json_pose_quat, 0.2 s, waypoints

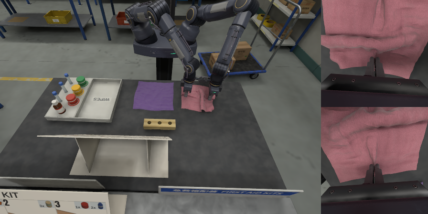R 471 147 13, 0 -1 -100, 99 -15 0, 2. L 494 297 13, 1 0 -100, -99 15 -1, 2. Base. Camera 1181 1 747, -63 -2 -77, -4 100 1
{"right": {"position": [0.471, 0.147, 0.013], "rotation": [0.004, 0.759, 0.651, -0.002], "gripper": 0.002}, "left": {"position": [0.494, 0.297, 0.013], "rotation": [0.004, -0.652, 0.758, -0.001], "gripper": 0.002}, "base": [0.000, 0.000, 0.000]}

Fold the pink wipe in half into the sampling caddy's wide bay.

{"right": {"position": [0.469, 0.143, 0.018], "rotation": [0.001, 0.759, 0.651, 0.000], "gripper": 0.006}, "left": {"position": [0.494, 0.300, 0.018], "rotation": [-0.002, -0.652, 0.759, -0.002], "gripper": 0.006}}
